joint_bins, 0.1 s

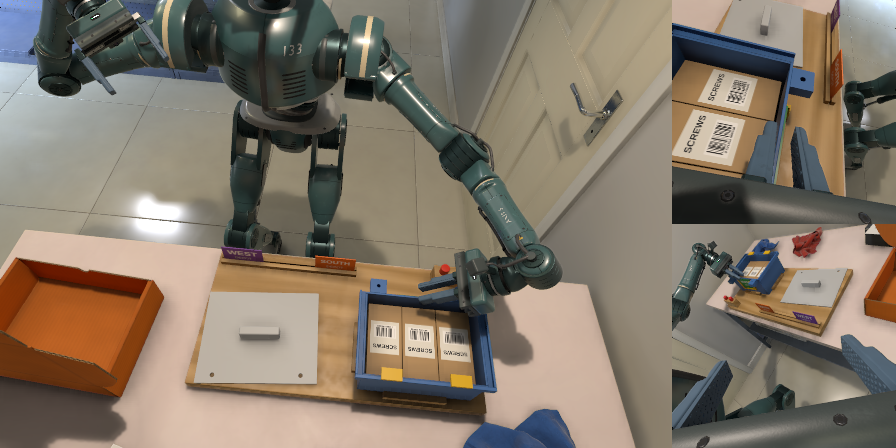R joints 37 65 30 141 -58 91 35, 267 -216 367, 49 68 -54, 67 -69 -26, 110. L joints 64 50 -34 45 -76 107 -90, 534 401 146, 5 -76 -65, -100 -6 -1, 16. Torso joints 337. Base. Camera 905 240 868, -57 -4 -82, -14 99 5

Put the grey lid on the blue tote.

128 128 128 128 128 128 128 255 128 128 128 129 128 128 129 107 128 128 128 128
